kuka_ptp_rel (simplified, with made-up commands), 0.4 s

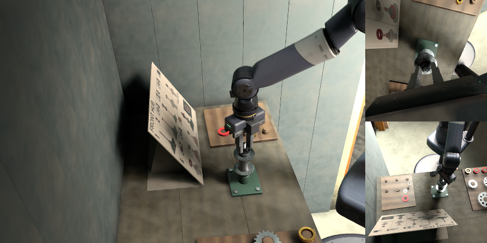R joints -32 31 90 0 58 -133, 429 231 958, 0 0 -100, -26 -97 0, 26. Torso joints 502. Camera -61 926 1727, 58 -54 -62, -73 -68 -9

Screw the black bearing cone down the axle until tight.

PTP_REL {A1 0.09, A2 -0.12, A3 0.26, A4 0.25, A5 -0.50, A6 -0.54}
GRIP(14.4)
